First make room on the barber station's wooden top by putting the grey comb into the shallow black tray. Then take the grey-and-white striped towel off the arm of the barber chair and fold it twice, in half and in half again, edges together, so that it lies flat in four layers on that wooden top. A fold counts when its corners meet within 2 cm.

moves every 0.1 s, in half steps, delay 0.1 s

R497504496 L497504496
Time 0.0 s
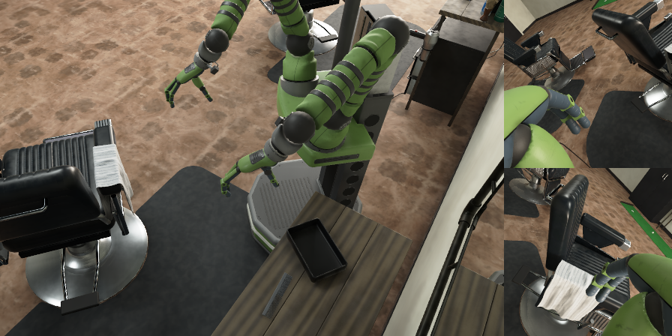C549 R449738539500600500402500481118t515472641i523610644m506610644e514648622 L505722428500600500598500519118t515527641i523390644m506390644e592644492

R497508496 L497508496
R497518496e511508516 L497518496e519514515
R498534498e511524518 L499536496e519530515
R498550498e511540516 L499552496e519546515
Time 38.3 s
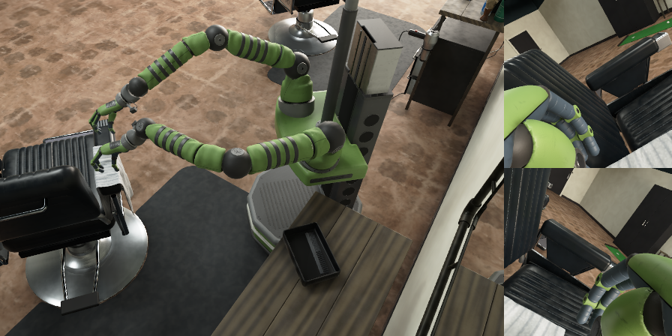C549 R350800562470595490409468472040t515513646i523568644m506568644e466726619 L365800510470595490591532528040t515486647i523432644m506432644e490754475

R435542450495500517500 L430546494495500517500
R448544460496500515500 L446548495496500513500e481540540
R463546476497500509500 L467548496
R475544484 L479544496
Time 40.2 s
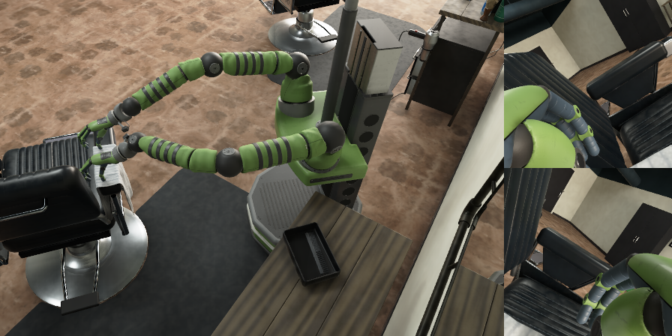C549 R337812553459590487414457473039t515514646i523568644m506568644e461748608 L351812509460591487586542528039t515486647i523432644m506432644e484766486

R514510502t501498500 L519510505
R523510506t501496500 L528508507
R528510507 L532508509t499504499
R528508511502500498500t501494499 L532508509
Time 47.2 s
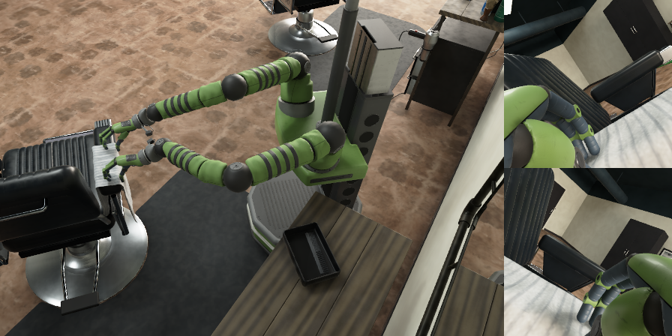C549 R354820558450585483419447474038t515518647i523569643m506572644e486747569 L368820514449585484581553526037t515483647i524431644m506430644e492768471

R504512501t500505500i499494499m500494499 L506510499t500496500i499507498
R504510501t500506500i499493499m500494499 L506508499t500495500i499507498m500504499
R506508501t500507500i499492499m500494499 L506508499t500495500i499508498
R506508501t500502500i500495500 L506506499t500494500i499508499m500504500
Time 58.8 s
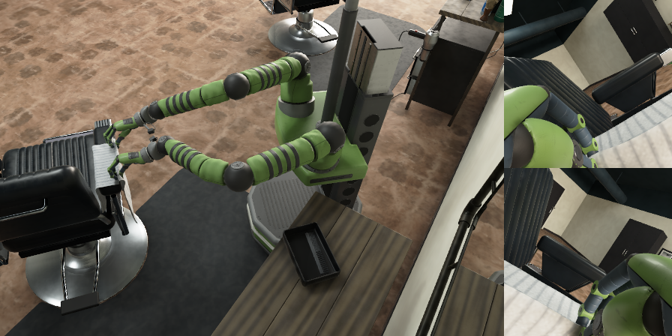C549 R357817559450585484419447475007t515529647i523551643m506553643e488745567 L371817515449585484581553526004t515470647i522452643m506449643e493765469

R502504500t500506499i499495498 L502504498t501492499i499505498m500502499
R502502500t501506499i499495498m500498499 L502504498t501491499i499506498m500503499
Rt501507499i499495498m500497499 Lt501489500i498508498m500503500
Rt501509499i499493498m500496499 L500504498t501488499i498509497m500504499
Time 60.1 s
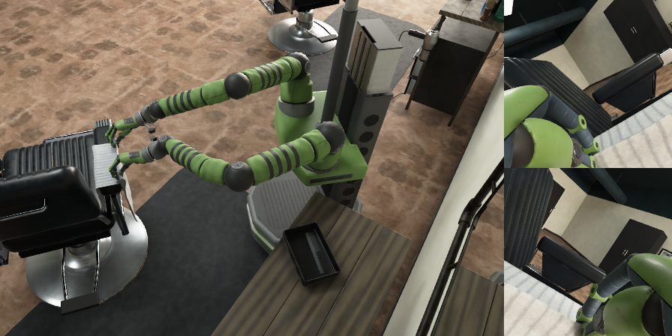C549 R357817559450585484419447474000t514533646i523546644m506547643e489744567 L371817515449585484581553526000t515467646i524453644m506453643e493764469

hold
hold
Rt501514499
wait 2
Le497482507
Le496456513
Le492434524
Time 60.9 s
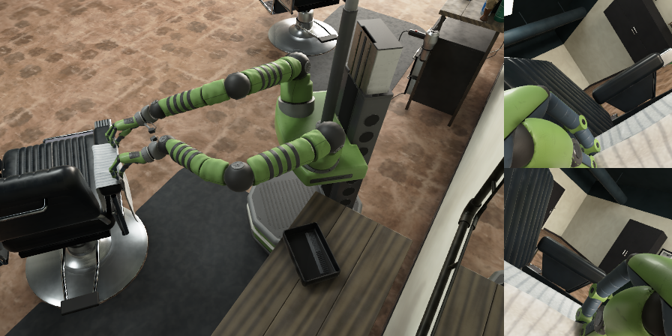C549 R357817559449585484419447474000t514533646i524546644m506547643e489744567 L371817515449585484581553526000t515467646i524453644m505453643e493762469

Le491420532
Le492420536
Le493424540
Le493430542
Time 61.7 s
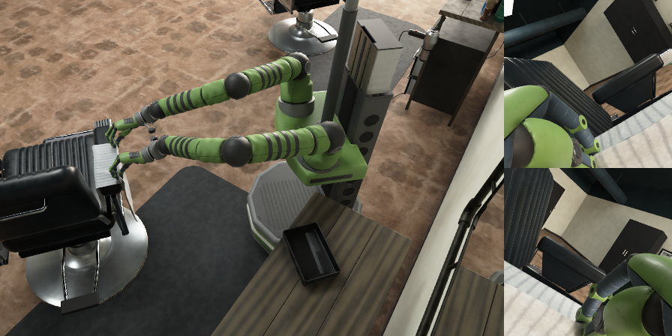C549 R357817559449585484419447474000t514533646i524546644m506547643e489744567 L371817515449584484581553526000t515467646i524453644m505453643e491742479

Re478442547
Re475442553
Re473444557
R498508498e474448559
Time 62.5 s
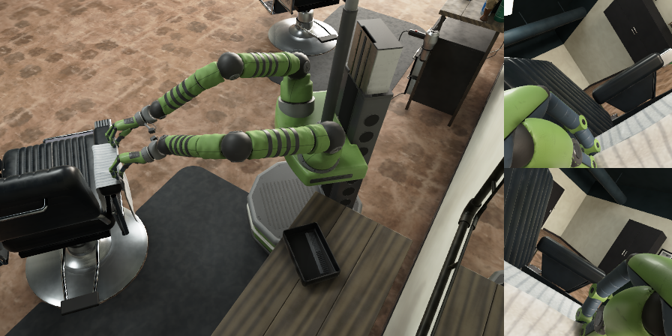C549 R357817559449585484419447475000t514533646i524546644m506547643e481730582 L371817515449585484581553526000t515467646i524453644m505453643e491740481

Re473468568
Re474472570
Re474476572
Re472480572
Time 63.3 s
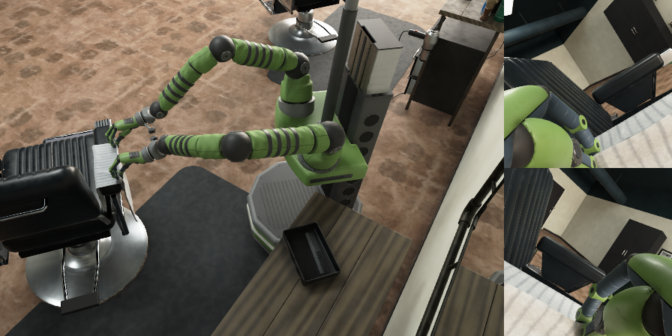C549 R357817559449585484419447475000t514533646i524546644m506547643e473724601 L371817515449585484581553526000t515467646i524453644m505453643e491740481

Re473500578
Re473504580
Re473508580
Re475512579
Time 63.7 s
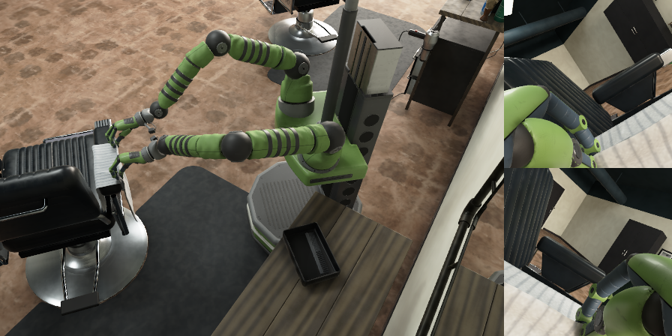C549 R357817559449585484419447474000t514533646i524546644m506547643e468725612 L371817515449585484581553526000t515467646i524453644m505453643e491740481

R500498500e482504572 L502496500e502478512
R506474501502500498500e499478555 L506472501500500498500e509454517
R513444504501500496500 L513444506501500496500
R519416505501500496500 L519418507501500494500
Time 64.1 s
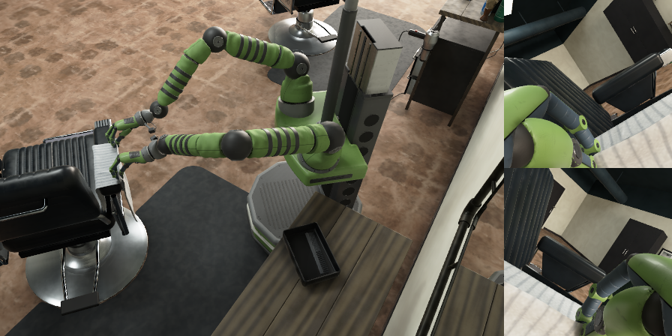C549 R358816559450585484419447474000t514534646i524546644m506547644e465726622 L372815515449585484581553526000t515466646i524453644m505453643e491738482

R523408504503500493500 L524410508503500493500
R525406502503500493500 L523404506501500494500
R525406502503500493500 L525406506501500494500
R526404499 L525404502501500496500
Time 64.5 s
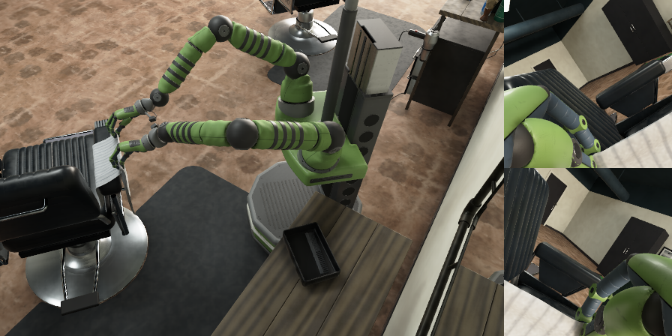C549 R362800560452587485417450474000t514534646i524546644m506547644e472714622 L376800517452587485582550526000t514466646i524453644m505453643e496726482

R528400495 L528402497
R533394492499502506500 L533394494497500507500
R539386489496502515500 L539386491494500513500
R542384487495500519500 L543384489493500519500
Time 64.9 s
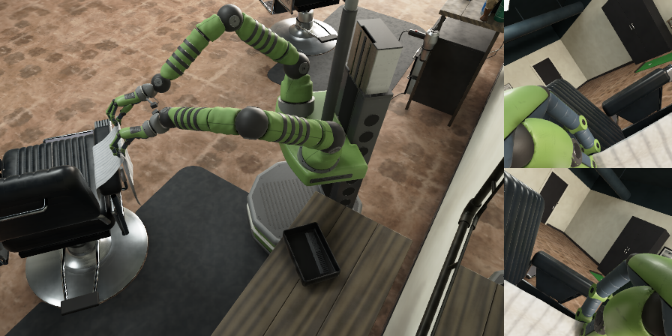C549 R367783560453587485417451474000t514534646i524546644m506547644e482701621 L381782517453587485583550526000t514466646i524453644m505453643e504714482

R545384480494500521500e558440551 L548386482494500521500
R551390469493500519500 L556392472496500521500
R560400457493500519500 L566402460493500519500
R569414443494500521500 L576414446493500519500
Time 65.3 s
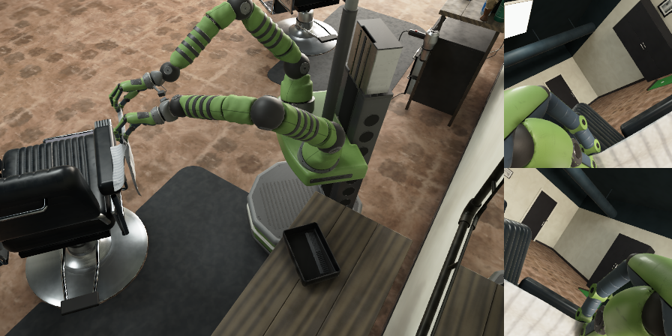C549 R375762558443580482424440476000t514534646i524546644m506547644e491692626 L389762514443580482576560524000t514466646i524454644m505453643e516702480

R575428432495498517500 L584430435495498517500
R578440422498496511500 L587442428499496508500
R577448416502494500500 L590450421504494499500
R576456414505492493500 L589456417506492489500
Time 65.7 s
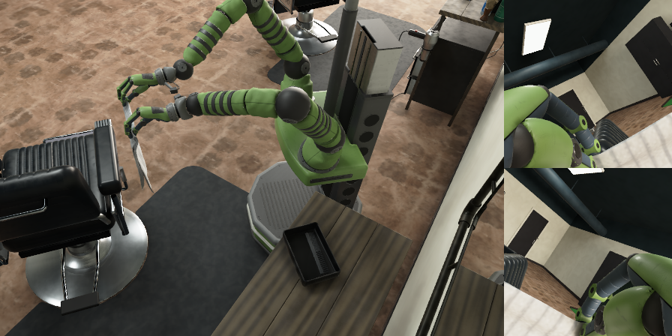C549 R387747547435573479431432477000t514534646i524546644m506547644e500686625 L403747504435573479569569523000t514466646i524454644m505453643e535691476

R578460409508490486500 L591460415507490484500
R578464409509488484500 L591464415509488480500
R577468405509488482500 L591468415511488480500
R577472405507488483500 L590472413511488480500
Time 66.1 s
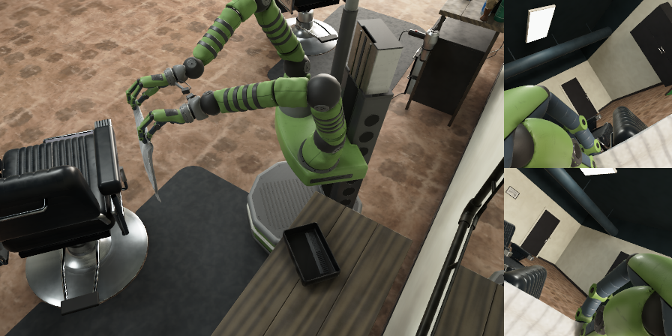C549 R401740532440577479428437471000t514534646i524546644m506547644e508682620 L419740490441578479573562529000t514466646i524454644m505453643e555681480

R577476403507488483500 L590474411511488480500
R577478403507488484500 L590478409509488480500
R578478401509488484500 L590480409509488480500
R578478401509488484500 L590480411511490480500
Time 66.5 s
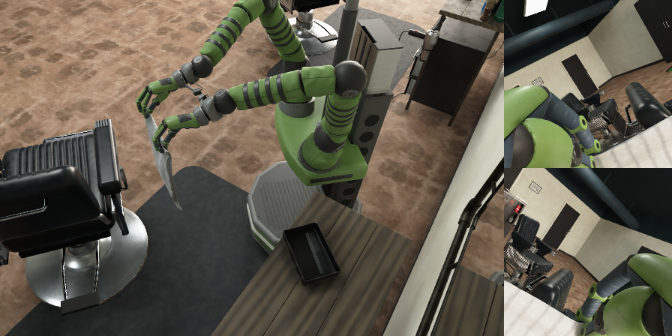C549 R415735516450584478425446463000t514534646i524546644m506547644e512681614 L436735475453586480577552538000t514466646i524454644m505453643e572675487

R578480401509488484500 L592480411511488482500
R579482403507488483500 L592480413511488482500
R581482405507488483500 L594480413511488480500
R583482404507488483500 L595482414511490480500
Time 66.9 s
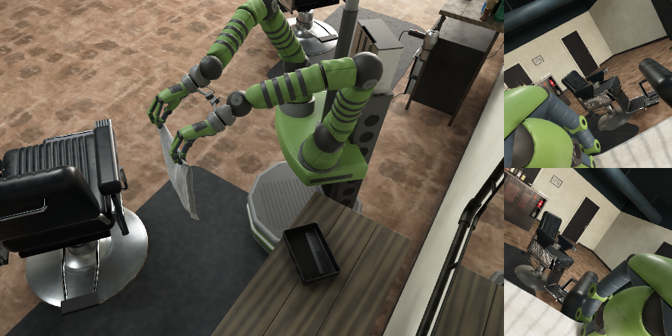C549 R430731500460589480423455456000t514534646i524546644m506547644e512684607 L452731460463591482579541546000t514466646i524454644m505453643e584673494

R585482406509488484500 L597484418511490480500
R585482408509488484500 L600484420511490480500
R586484410507488484500 L600484422509490480500
R588484414507488484500 L602486423509490480500
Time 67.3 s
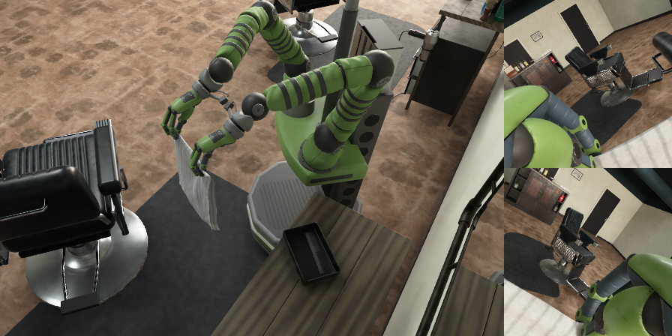C549 R445728484470594482422465448000t514534646i524546644m506547644e512688597 L470728446475596486580529553000t514466646i524454644m505452643e593673497

R593486417506490487500 L605486427507488483500
R596486420505490491500 L610488432506488489500
R601488426501490496500i497491496 L615488435503490495500
R603490429500490500500 L618490441500490500500
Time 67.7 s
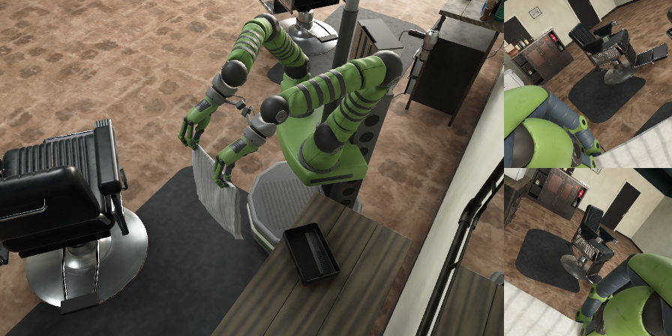C549 R462725471479596484423473442000t514534646i524546644m506547644e514694585 L489725434485598489578519560000t514466646i524454644m505452643e600674498

R606490435498490502500 L619492449500490500500
R607492441498490502500e557490480 L622494454498490500500
R611492448498490500500e558486486 L625494460498490500500
R614496456498490500500 L626496468498490500500
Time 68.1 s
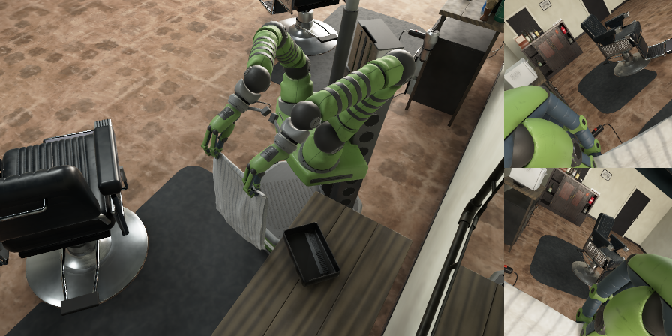C549 R481723460479596483427473438000t514534646i523546644m506547644e522696577 L510722425486598488574519564000t514466646i524454644m505452643e611676503

R615496460498490500500 L627498472500490500500
R615498464500490502500 L628498476500490500500
R615498464500490502500 L630498475500490500500
R618500465500490500500 L630500477500490500500
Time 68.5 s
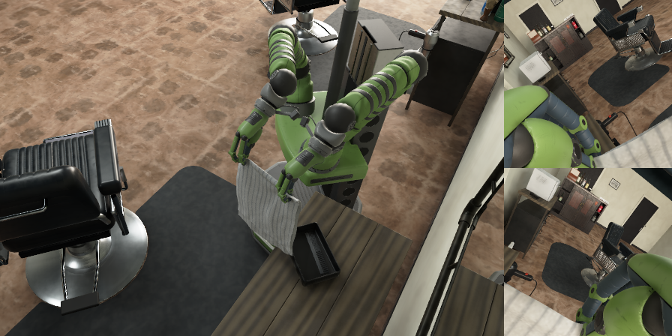C549 R501722453480596480431472434000t514534646i523546644m506547644e531696573 L532721420485598486570520568000t514466646i524454644m505452643e623680510

R617500463498490500500 L630502477500490500500
R618500465496490503500 L628502478500490500500
R618500465495490505500e568490496 L628502478500490498500
R620502467493490505500 L628502478500490498500
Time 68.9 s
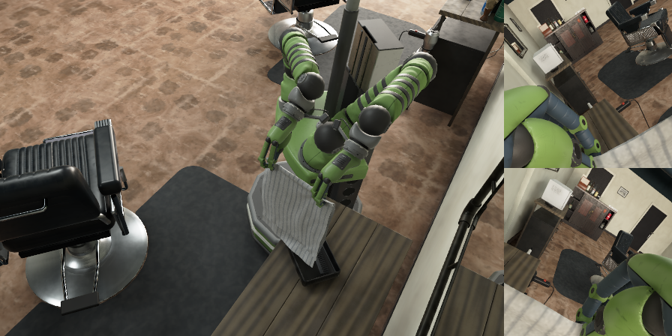C549 R521721447480596478435471430000t514534646i523546644m506547644e540697569 L555721417486598485566521572000t514466646i524454644m505452643e634686516

R620504467489490508500 L630504477502490498500
R620506467489490508500 L628506478502490498500
R620508467488490510500 L628506476504490497500
R622510467487490508500 L628508476502490498500
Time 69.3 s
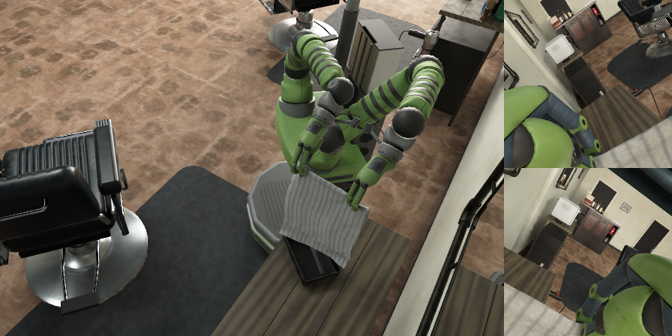C549 R542721442477593472441464428000t514534646i523546644m506547644e551698567 L578721414487598484562520576000t514466646i524454644m505452643e641692521

R622510467487490508500 L628508476502490498500
R620510467487490508500 L628508478502490498500
R610508469489492508500 L618508479504492497500
R591508474491492508500 L597508483502492498500
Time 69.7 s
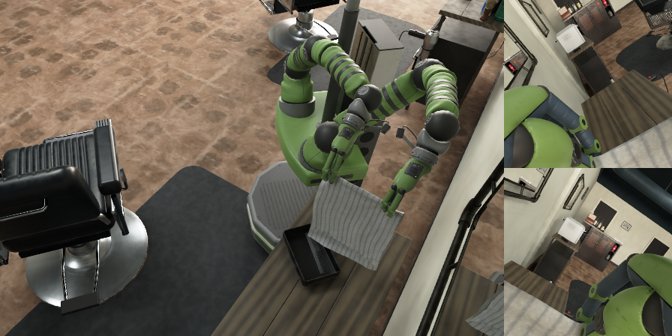C549 R566722436474589463448455428000t514534646i523546644m506547644e565703564 L603721410489598485557519580000t514466646i524454644m505452643e647697522

R563506479493494505500 L569508486502494498500
R534504488 L535504492
L513504496
hold
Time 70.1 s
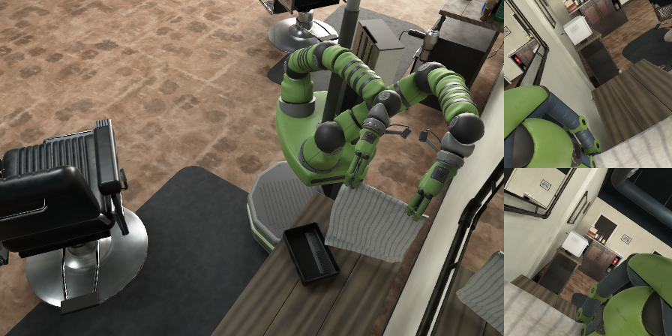C549 R576723433472587459452450428000t514534646i523546644m506547644e569705562 L615722408490598485555518582000t514466646i524454644m505452643e649699522

hold
hold
hold
L497502496
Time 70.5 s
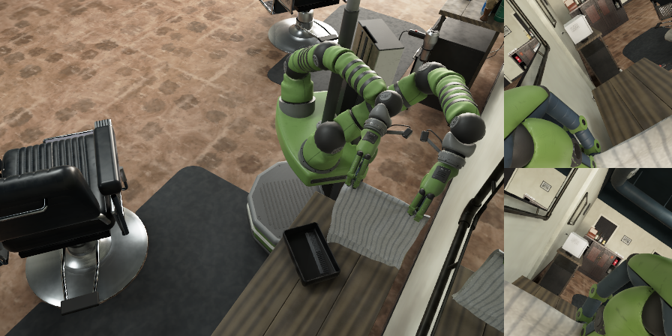C549 R577723433472587458452450428000t514534646i523546644m506547644e569705562 L615722408490598485555518582000t514466646i524454644m505452643e649699523

hold
hold
hold
hold
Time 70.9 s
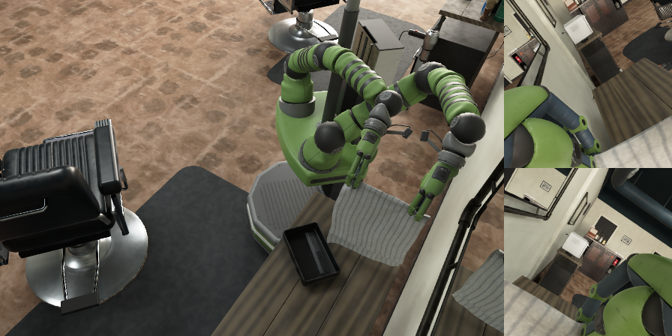C549 R577723433472587458452450428000t514534646i523546644m506547644e569705562 L615722408490598485555518582000t514466646i524454644m505452643e649699523

hold
hold
hold
hold
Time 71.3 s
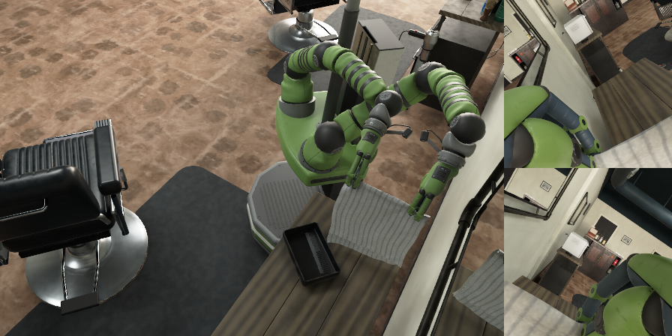C549 R577723433472587458452450428000t514534646i523546644m506547644e569705562 L615722408490598485555518582000t514466646i524454644m505452643e649699522

hold
hold
hold
hold
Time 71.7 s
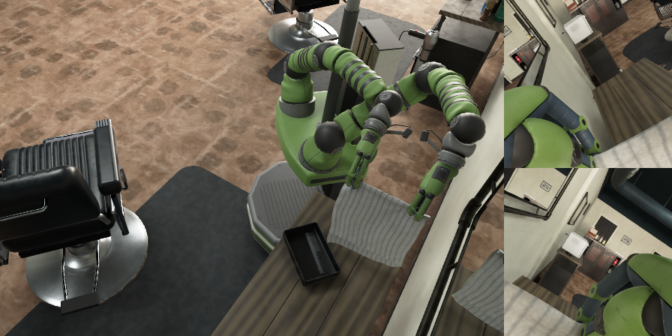C549 R577723433472587458452450428000t514534646i523546644m506547644e569705562 L615722408490598485555518582000t514466646i524454644m505452643e649699522

hold
hold
hold
hold
hold
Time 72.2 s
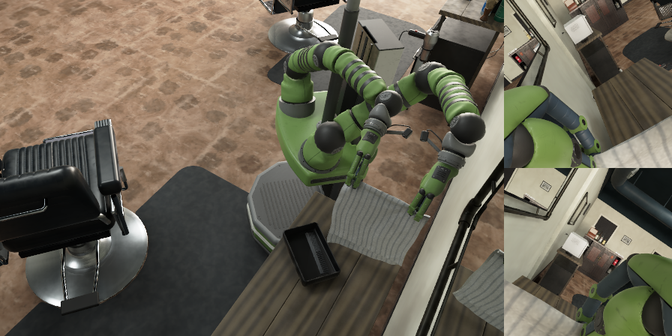C549 R577723433472587458452450428000t514534646i523546644m506547644e569705562 L615722408490598485555518582000t514466646i524454644m505452643e649699522

hold
hold
hold
hold
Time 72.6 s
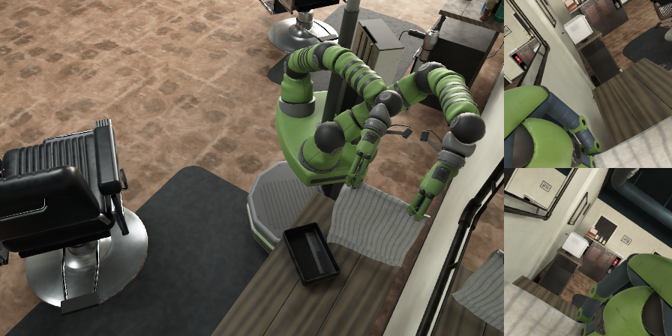C549 R577723433472587458452450428000t514534646i523546644m506547644e569705562 L615722408490598485555518582000t514466646i524454644m505452643e649699522

R500498498500502500500 L497498494500502500500
R502492502500504500500 L495494495500504500500
R505488505500506500500 L495490495500506500500
R505488505502506502500 L495490495502506500500
R502492502 L495492495
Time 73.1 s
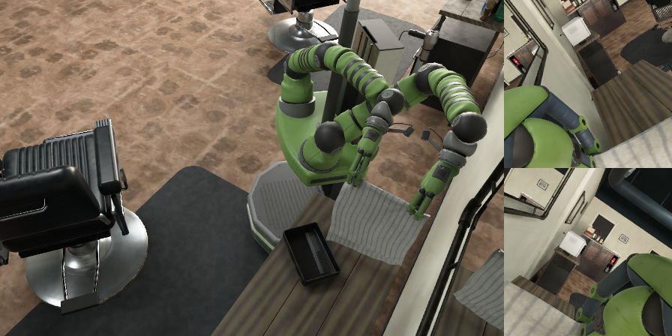C549 R578720434471587459450450429000t514534646i523546644m506547644e571706562 L615720408490598486557518580000t514466646i524454644m505452643e649699521

hold
R499500496500500500500
R499502496
hold
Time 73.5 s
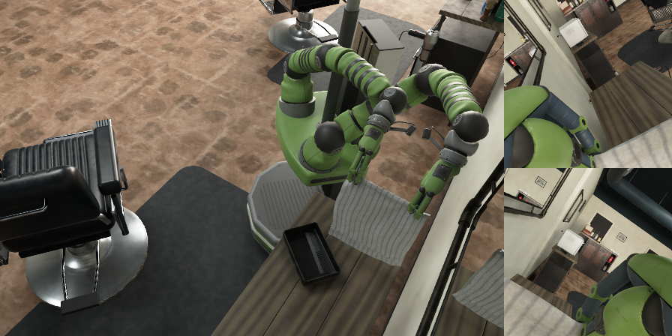C549 R578720435470587460449450430000t514534646i523546644m506547644e572706562 L614719408490599486557517580000t514466646i524454644m505452643e649699520

hold
hold
hold
hold
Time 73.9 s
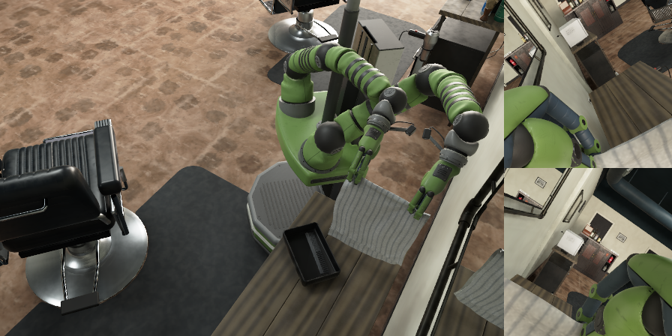C549 R578720435471587460449450430000t514534646i523546644m506547644e572706562 L614719408490599486557517580000t514466646i524454644m505452643e649699520

hold
hold
hold
hold
